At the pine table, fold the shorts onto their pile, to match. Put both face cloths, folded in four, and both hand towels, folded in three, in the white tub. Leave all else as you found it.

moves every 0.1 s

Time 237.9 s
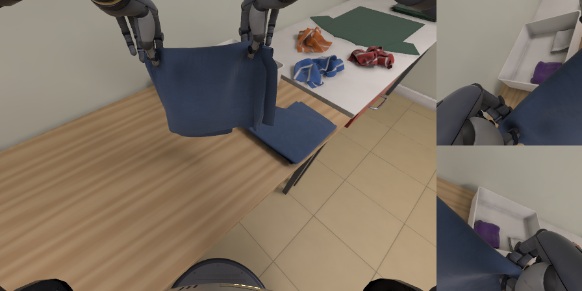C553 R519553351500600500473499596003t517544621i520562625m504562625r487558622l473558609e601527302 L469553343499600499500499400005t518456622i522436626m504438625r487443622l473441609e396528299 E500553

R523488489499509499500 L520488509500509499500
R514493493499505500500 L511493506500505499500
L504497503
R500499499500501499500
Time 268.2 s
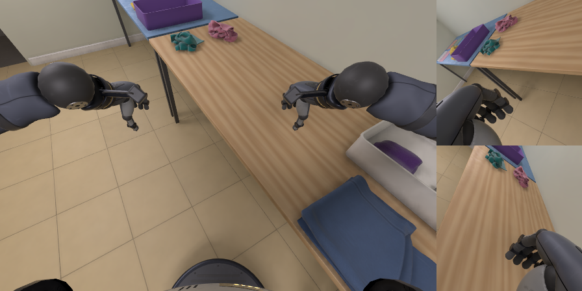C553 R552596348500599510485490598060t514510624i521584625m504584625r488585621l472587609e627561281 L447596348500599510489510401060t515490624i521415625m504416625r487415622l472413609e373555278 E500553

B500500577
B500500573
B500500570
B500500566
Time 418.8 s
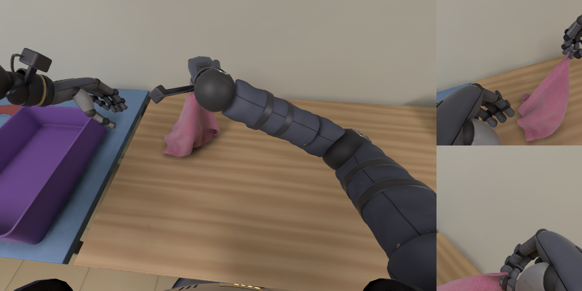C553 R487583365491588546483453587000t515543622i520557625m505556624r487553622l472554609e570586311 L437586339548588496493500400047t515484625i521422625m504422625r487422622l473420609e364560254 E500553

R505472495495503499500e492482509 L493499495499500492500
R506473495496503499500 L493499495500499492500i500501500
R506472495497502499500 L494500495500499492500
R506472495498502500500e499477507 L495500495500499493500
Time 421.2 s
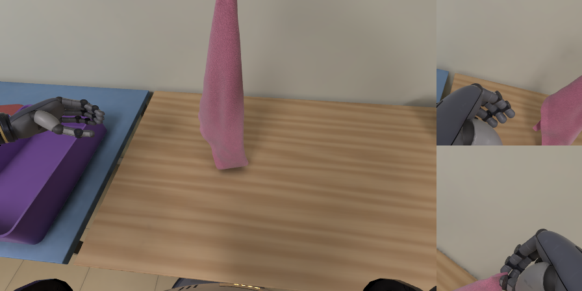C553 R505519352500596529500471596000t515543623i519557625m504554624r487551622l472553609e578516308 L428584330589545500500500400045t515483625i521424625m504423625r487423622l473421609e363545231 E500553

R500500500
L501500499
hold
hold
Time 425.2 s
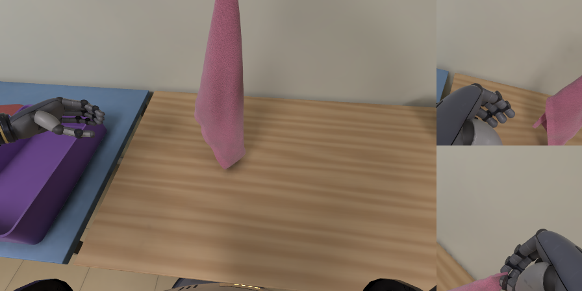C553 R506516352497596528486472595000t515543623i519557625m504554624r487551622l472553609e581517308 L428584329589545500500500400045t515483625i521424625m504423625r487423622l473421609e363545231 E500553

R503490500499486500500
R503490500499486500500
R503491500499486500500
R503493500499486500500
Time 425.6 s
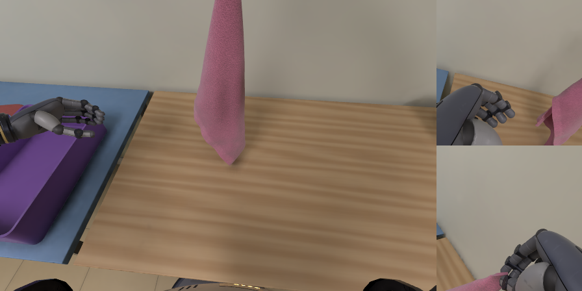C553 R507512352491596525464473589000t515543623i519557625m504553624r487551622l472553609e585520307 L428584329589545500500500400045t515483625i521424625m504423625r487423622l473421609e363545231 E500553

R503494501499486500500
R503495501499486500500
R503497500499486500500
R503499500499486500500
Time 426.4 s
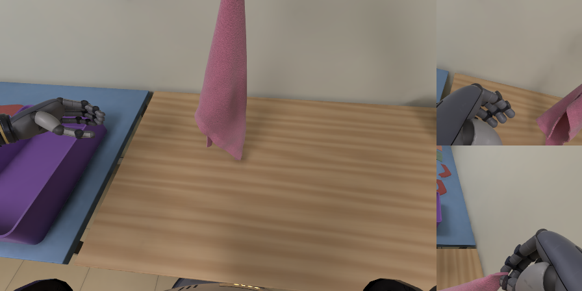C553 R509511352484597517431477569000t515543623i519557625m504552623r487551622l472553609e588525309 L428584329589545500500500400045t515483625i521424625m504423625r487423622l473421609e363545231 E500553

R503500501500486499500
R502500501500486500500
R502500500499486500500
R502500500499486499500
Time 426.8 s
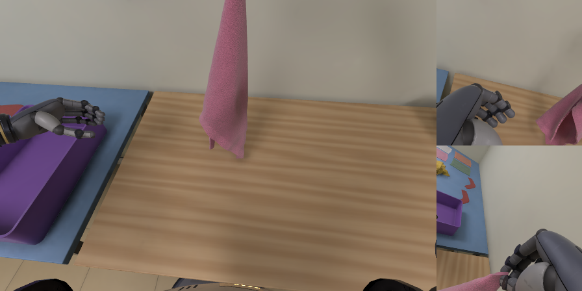C553 R510511352481598512417478551000t515543623i519557625m504552623r487551622l472553609e587528310 L428584329589545500500500400045t515483625i521424625m504423625r487423622l473421609e363545231 E500553

R502499500499486499500
R502499500499486499500
R501500500499486499500
R500500500500486499500
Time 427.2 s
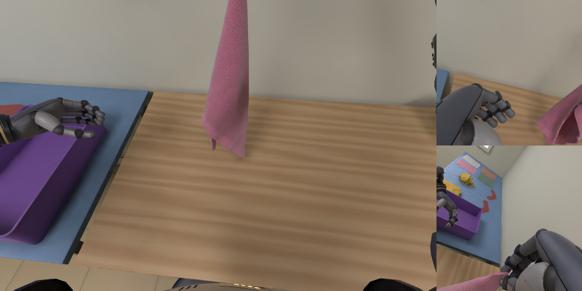C553 R511511352481598507408480532000t515544623i519557625m504552623r487551622l472553609e583529311 L428584329589545500500500400045t515483625i521424625m504423625r487423622l473421609e363545231 E500553

R501500500500486499500
R501501500500486500500
R500503500500486500500
R500505501500486500500
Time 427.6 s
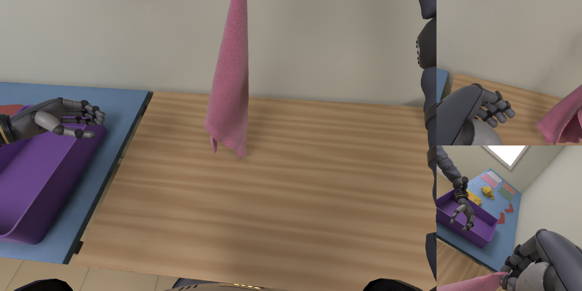C553 R511512352480598503403480512000t515544623i519557625m504551623r487551622l472553609e579529313 L428584329589545500500500400045t515483625i521424625m504423625r487423622l473421609e363545231 E500553

R500506501499486500500
R500507500499486499500
R500507500500487499500
R500506500500490500500
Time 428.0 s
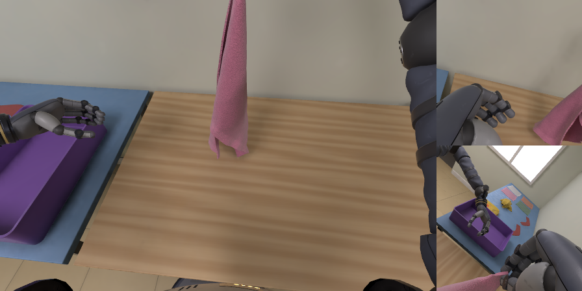C553 R511515352481598499402481493000t515544623i519557625m504549622r487551622l472553609e574529314 L428584329589545500500500400045t515483625i521424625m504423625r487423622l473421609e363545231 E500553

R500504500500492500500
R501502500500496500500
hold
hold
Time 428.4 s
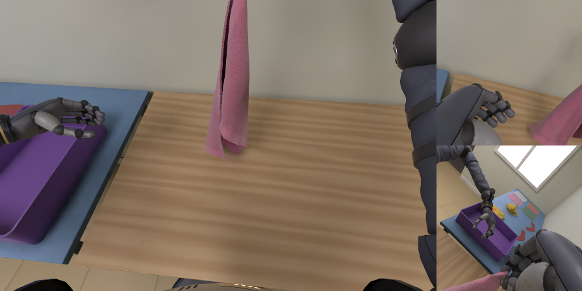C553 R511516352481598497403480487000t515544623i519557625m504549622r487551622l472553609e573530315 L428584329589545500500500400045t515483625i521424625m504423625r487423622l473421609e363545231 E500553

hold
hold
hold
hold
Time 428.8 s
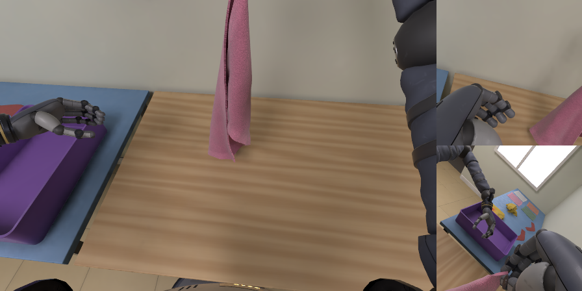C553 R511516352481598497403481488000t515544623i519557625m504549622r487551622l472553609e573530315 L428584329589545500500500400045t515483625i521424625m504423625r487423622l473421609e363545231 E500553

hold
hold
hold
hold
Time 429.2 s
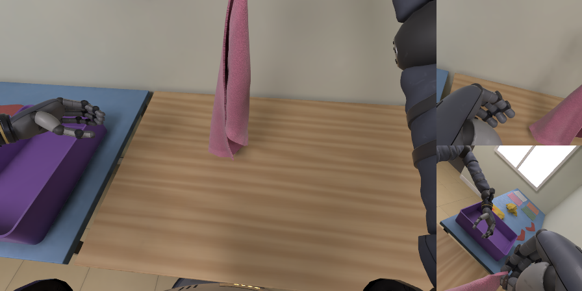C553 R511516352481598498403481488000t515544623i519557625m504549622r487551622l472553609e573530315 L428584329589545500500500400045t515483625i521424625m504423625r487423622l473421609e363545231 E500553

hold
hold
hold
hold
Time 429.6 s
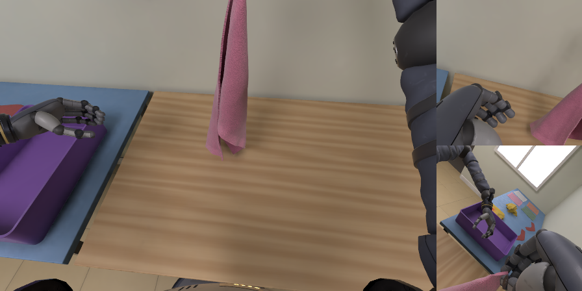C553 R511516352481598498403481488000t515544623i519557625m504549622r487551622l472553609e573530315 L428584329589545500500500400045t515483625i521424625m504423625r487423622l473421609e363545231 E500553

hold
hold
hold
hold
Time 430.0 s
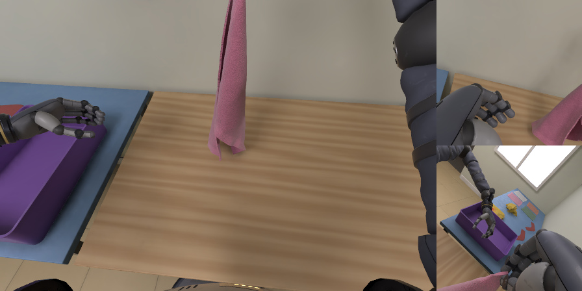C553 R511516352481598498403481488000t515544623i519557625m504549622r487551622l472553609e573530315 L428584329589545500500500400045t515483625i521424625m504423625r487423622l473421609e363545231 E500553

hold
hold
hold
hold
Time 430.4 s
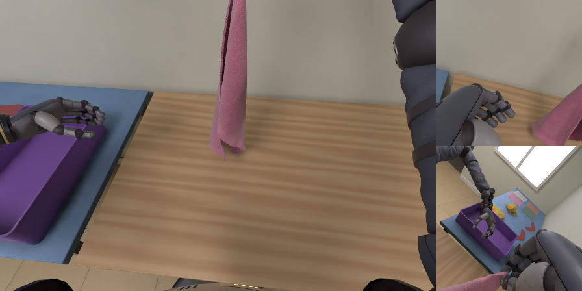C553 R511516352481598498403481488000t515544623i519557625m504549622r487551622l472553609e573530315 L428584329589545500500500400045t515483625i521424625m504423625r487423622l473421609e363545231 E500553

hold
hold
hold
hold
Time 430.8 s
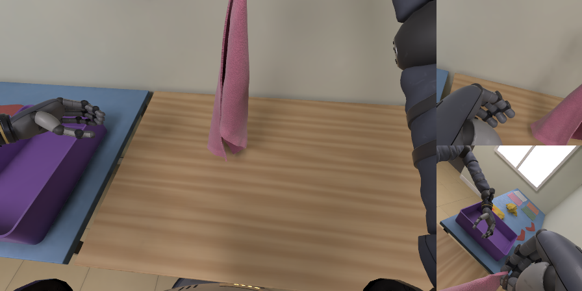C553 R511516352481598498403481488000t515544623i519557625m504549622r487551622l472553609e573530315 L428584329589545500500500400045t515483625i521424625m504423625r487423622l473421609e363545231 E500553

hold
hold
hold
hold
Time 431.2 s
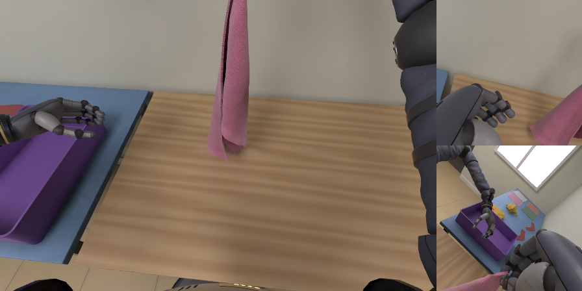C553 R511516352481598498403481488000t515544623i519557625m504549622r487551622l472553609e573530315 L428584329589545500500500400045t515483625i521424625m504423625r487423622l473421609e363545231 E500553

hold
hold
hold
hold
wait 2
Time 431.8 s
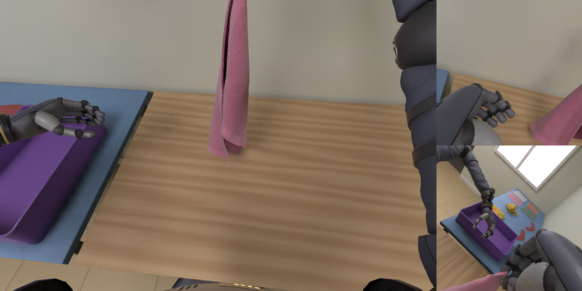C553 R511516352481598498403481488000t515544623i519557625m504549622r487551622l472553609e573530315 L428584329589545500500500400045t515483625i521424625m504423625r487423622l473421609e363545231 E500553

hold
hold
hold
hold
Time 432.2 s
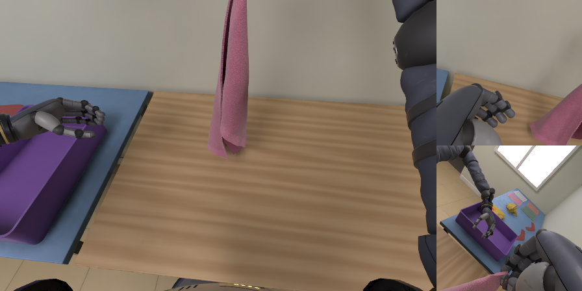C553 R511516352481598498403481488000t515544623i519557625m504549622r487551622l472553609e573530315 L428584329589545500500500400045t515483625i521424625m504423625r487423622l473421609e363545231 E500553

hold
hold
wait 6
Le500504500
Le499508497
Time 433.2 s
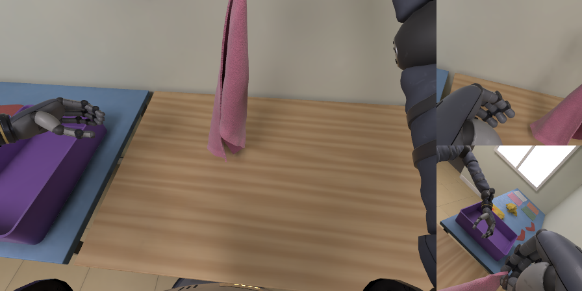C553 R511515352481598498403481488000t515544623i519557625m504549622r487551622l472553609e573529315 L428584329589545500500500400045t515483625i521424625m504423625r487423622l473421609e363546231 E500553

hold
Le499508499
hold
Le499508499
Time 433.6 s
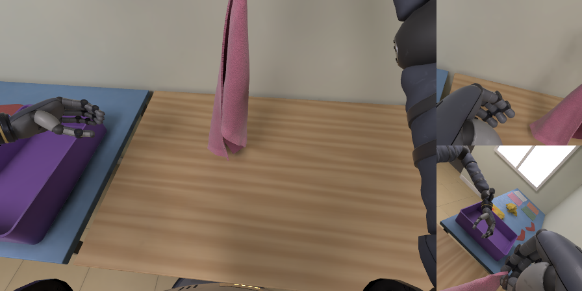C553 R511515352481598498403481488000t515544623i519557625m504549622r487551622l472553609e573529315 L428583329589545500500500400045t515483625i521424625m504423625r487423622l473421609e363549230 E500553

Re503498499
Re503499499 Le500509499
hold
Re500501500 L500499500e500510499
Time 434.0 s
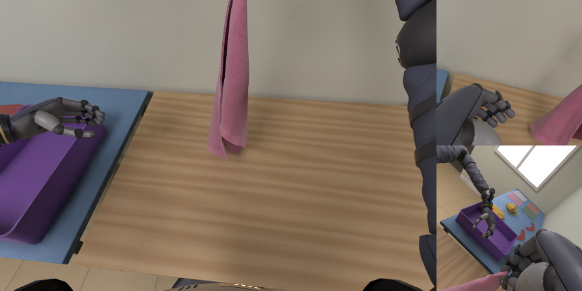C553 R511515352481598498403481488000t515544623i519557625m504549622r487551622l472553609e573529314 L428584329589545500500500400045t515483625i521424625m504423625r487423622l473421609e363552229 E500553

Le501509499
Re500500500 Le500509499
hold
Re501499500 Le500508499
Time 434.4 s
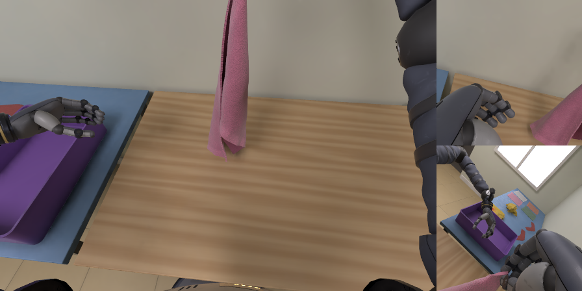C553 R511515352481598498403481488000t515544623i519557625m504549622r487551622l472553609e573529314 L428584329589545500500500400045t515483625i521424625m504423625r487423622l473421609e363555229 E500553

Le501510499
Le501511498
R500500500500501500500 L502502500500499500500
R500500499500503500500 L507505502500497501500
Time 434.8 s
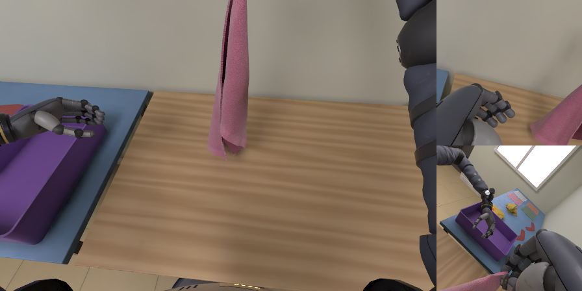C553 R511515352481598498403481488000t515544623i519557625m504549622r487551622l472553609e573529314 L428584329589545501501500400045t515483625i521424625m504423625r487423622l473421609e363559228 E500553

R501499499500506500500 L512510503499494501500
R501499499500509500500 L517514504499491501500
R501499499500509500500 L519515504500490501500
R500499500500508500500 L517512503500491501500
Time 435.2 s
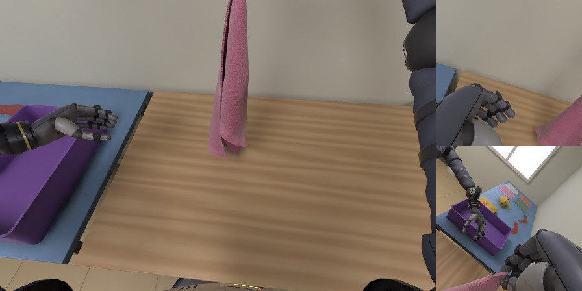C553 R511515352481598499402481498000t515544623i519557625m504549622r487551622l472553609e577530314 L433589331588546509511499401045t515483625i521424625m504423625r487423622l473421609e363557230 E500553

R500499500500507501500 L513510503500492502500
R500500499500506500500 L511509502500493501500
R500500500500505500500 L510508502499495501500
R500499500500505500500 L508506501499495501500
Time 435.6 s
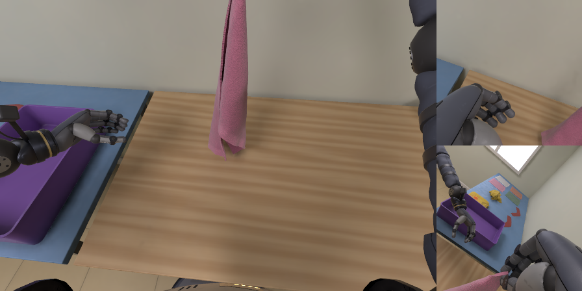C553 R511515352481598502402480508000t515544623i519557625m504549622r487551622l472553609e579531314 L440594333586548519522499402045t515483625i521424625m504423625r487423622l473421609e362555234 E500553

R500499499500504500500 L508505501500496500500
R500499499500504500500 L508505501500496500500
R500500500500504500500 L507505501500495501500
R500500500500505500500 L510507501500494501500
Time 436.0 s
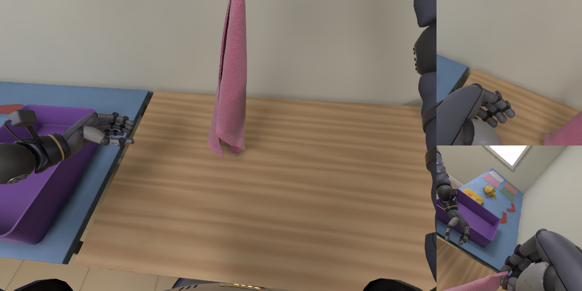C553 R511515352481598503403481514000t515544623i519557625m504549622r487551622l472553609e580531313 L443596333584549523527499404045t515483625i521424625m504423625r487423622l473421609e362555236 E500553

R500500500500507500500 L512509502500493501500
R501499499500508500500 L514509503500491501500
R501499499500509501500 L516509502500490501500
R500500499500510501500 L519510501500489501500
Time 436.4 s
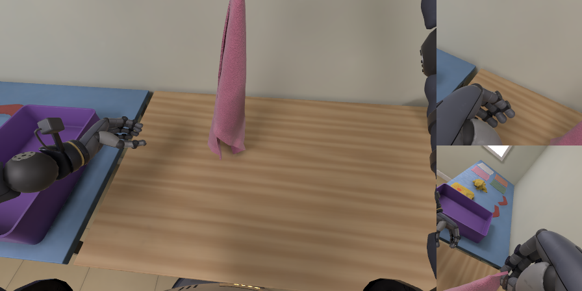C553 R511515352481598505405481524000t515544623i519557625m504549622r487551622l472553609e583532312 L448600334580550532538499407045t515483625i521424625m504423625r487423622l473421609e363553246 E500553

R500500500500511500500e504500499 L520511501500489501500e507501539
R500500500500511500500e508497496 L519511501500489501500e510508539
R500499500501510500500 L518511499500489501500e511510540
R500499499500510500500 L518509498500490501500e514513539
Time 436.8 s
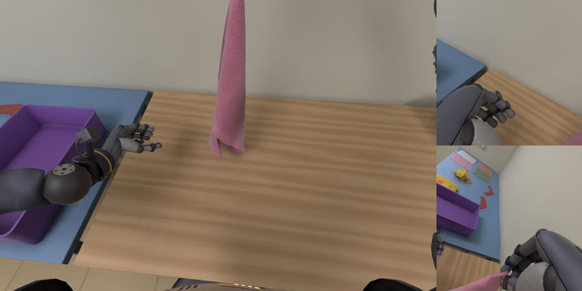C553 R511515352482598508411480540000t515544623i519557625m504549622r487551622l472553609e586531311 L457605335572552546554500416045t515483625i521424625m504423625r487423622l473421609e367555263 E500553

R500499499500511500500 L518509498500491500500e514519534
R500500499500511500500 L517509498500493500500e515521529
R500500499500511500500 L516509498500494500500e516521526
R500501499500511500500 L516508498500494500500e517524523
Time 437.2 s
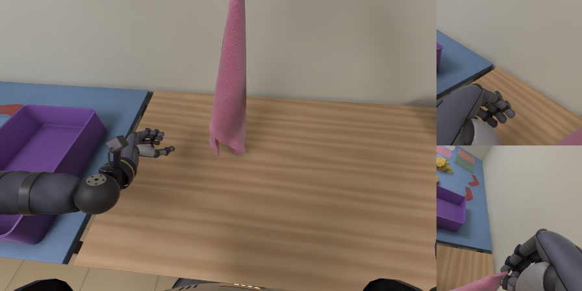C553 R511515352483598511419480555000t515544623i519557625m504549622r487551622l472553609e588530310 L464609334566552554563500422045t515483625i521424625m504423625r487423622l473421609e373564276 E500553

R500501499500511500500 L517508498500494500500e518527521
R500501500500511500500 L517508498500494500500e519528519
R500500500500511500500 L516507497500494500500e520530515
R500500499501510500500 L514506497500495500500e519527511
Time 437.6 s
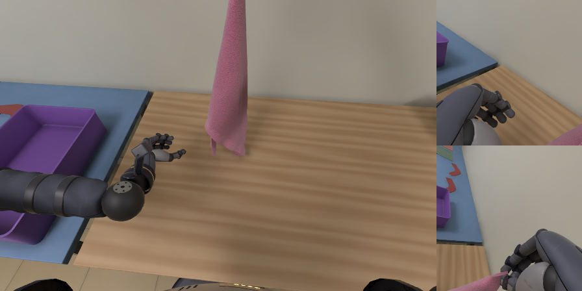C553 R511515352485598513429480567000t515544623i519557625m504549622r487551622l472553609e589528309 L471612334561552560570500428045t515483625i521424625m504423625r487423622l473421609e382576284 E500553

R499501499500508500500 L511504497500496500500e516521508
R500501499500506500500 L508503498500497500500e511516504
hold
R500499500
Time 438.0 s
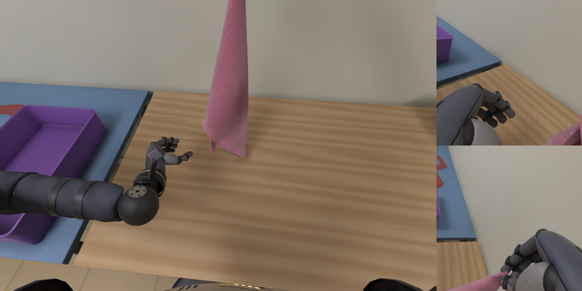C553 R511516352487598515435480574000t515544623i519557625m504549622r487551622l472553609e590527308 L474614333558552562573500432045t515483625i521424625m504423625r487423622l473421609e387583287 E500553

hold
hold
hold
hold
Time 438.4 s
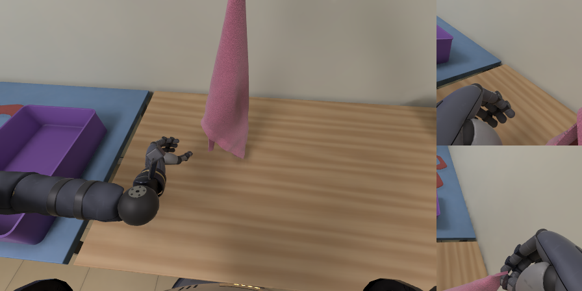C553 R511516352487598515435480573000t515544623i519557625m504549622r487551622l472553609e590527308 L474614333558552562573500432045t515483625i521424625m504423625r487423622l473421609e387583286 E500553

hold
hold
hold
hold
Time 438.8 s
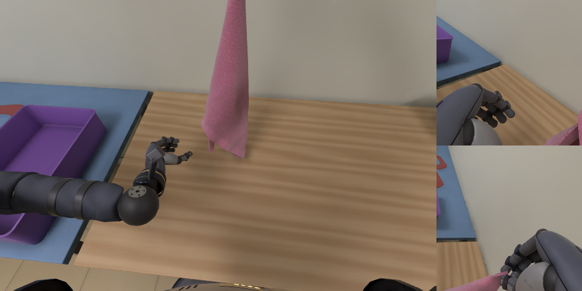C553 R511516352487598515435480573000t515544623i519557625m504549622r487551622l472553609e590527308 L474614333559552562573500432045t515483625i521424625m504423625r487423622l473421609e387583286 E500553

hold
hold
hold
hold
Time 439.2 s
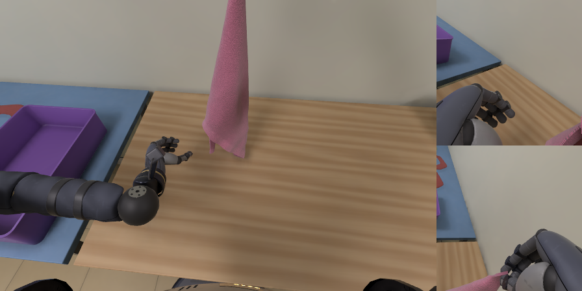C553 R511516352487598515435480573000t515544623i519557625m504549622r487551622l472553609e590527308 L474614333559552562573500432045t515483625i521424625m504423625r487423622l473421609e387583286 E500553

hold
L505501500500499500500
L511503501m500501500r500501500l500501500e513514505
L517506502501498500500e518524504
